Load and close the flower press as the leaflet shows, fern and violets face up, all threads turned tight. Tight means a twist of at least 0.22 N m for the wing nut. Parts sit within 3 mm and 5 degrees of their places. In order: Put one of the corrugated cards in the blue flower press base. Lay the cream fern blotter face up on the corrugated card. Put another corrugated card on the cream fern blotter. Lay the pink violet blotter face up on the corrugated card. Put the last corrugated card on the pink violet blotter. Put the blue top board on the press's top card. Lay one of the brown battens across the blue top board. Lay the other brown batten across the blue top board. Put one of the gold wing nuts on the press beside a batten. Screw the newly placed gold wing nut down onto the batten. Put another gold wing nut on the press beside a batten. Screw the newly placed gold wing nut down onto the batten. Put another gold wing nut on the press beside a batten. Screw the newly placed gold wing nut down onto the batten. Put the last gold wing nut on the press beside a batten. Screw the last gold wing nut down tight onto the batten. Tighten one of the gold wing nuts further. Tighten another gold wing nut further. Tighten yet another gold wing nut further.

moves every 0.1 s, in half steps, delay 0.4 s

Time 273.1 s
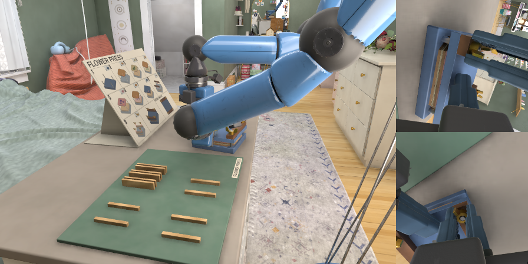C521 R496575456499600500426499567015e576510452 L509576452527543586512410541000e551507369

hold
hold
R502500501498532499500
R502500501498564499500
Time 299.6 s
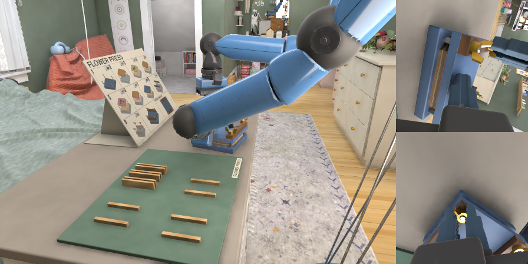C521 R509574482499600501598501522014e585514459 L509576453527543586513410541000e550507370

R498504495498584499500
R498504495498560499500
R497504496498522499500
hold
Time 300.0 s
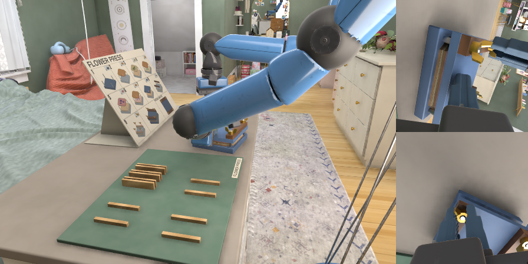C521 R509574482499600501599501513014e585514459 L509576453527543586513410541000e550507370

hold
R497504496497546501500
R497504496497584501500
R497504496498562499500
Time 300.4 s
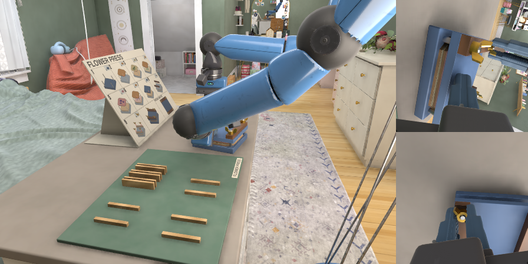C521 R509574481500600501598500478015e585514459 L509576453527543586513410541000e550507370

hold
hold
hold
R496504498497548501500
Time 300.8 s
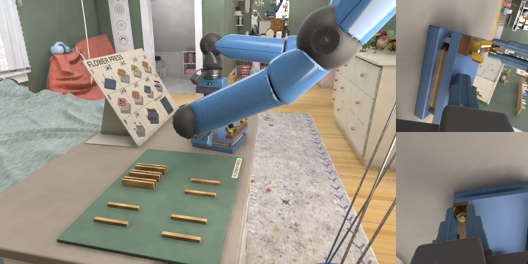C521 R509574481500600501584501445015e585514459 L509576453527543586513410541000e550507370

R496504498497586501500
R495504497498562499500
R495504497498524499500
hold
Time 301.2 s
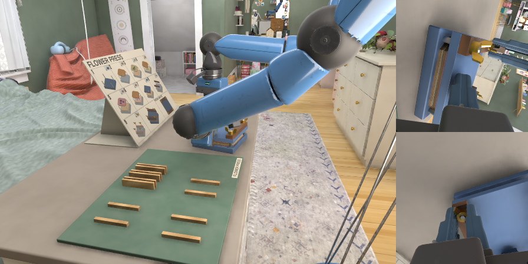C521 R509575481500600501579501438015e585514459 L509576453527543586513410541000e550507370

hold
R496504498499546502500
R496504498499584502500
R496504498498562499500
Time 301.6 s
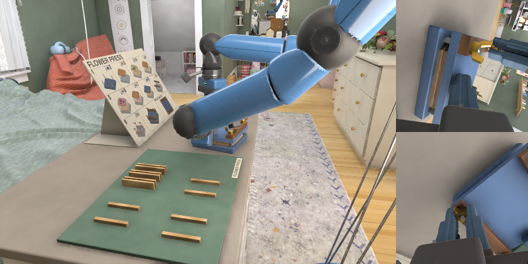C521 R509575481500600500553500415015e585514459 L509576453527543586513410541000e550507370

R495504497498524499500
hold
hold
R496504500500526500500
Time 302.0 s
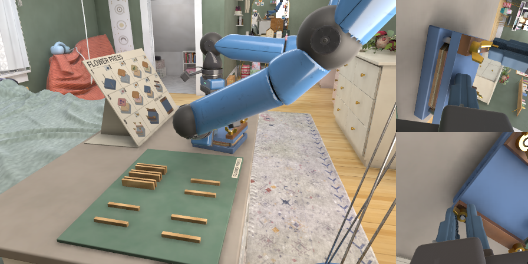C521 R509575481500600500520500402015e585514459 L509576453527543586513410541000e550507370

R496504500500544500500
R495504497500534500500
R495504497498518499491
R496504498498510499490
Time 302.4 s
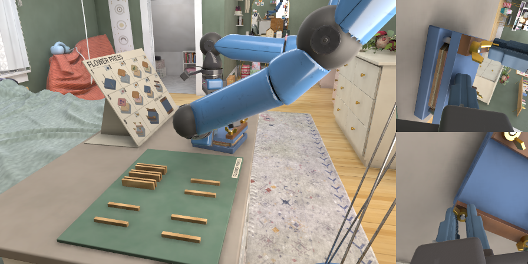C521 R509575481500600500514500401015e585514459 L509576453527543586513410541000e550507370

R496504500500508500490
R496504500500508500490
hold
hold
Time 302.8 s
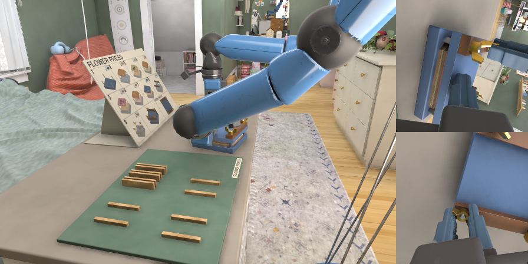C521 R509575481500600500498500400020e585514459 L509576453527543586513410541000e550507370

R495504502500500500500
hold
hold
hold
R495504502500500500500
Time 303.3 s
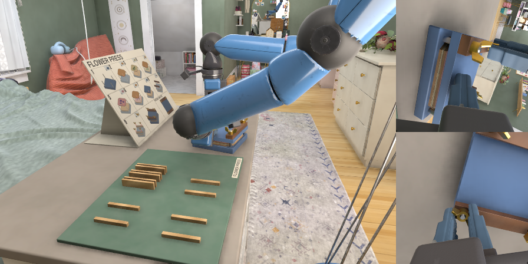C521 R509575481500600501498501400020e585514459 L509576453527543586513410541000e550507370

hold
hold
hold
R496504500498492499522
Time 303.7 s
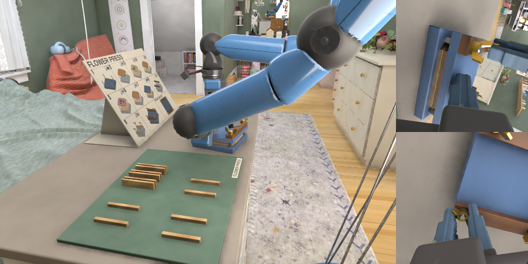C521 R509575481500600501502501400019e585514459 L509576453527543586513410541000e550507370

R496504500498472499528
R497504501498476499500
hold
hold
hold
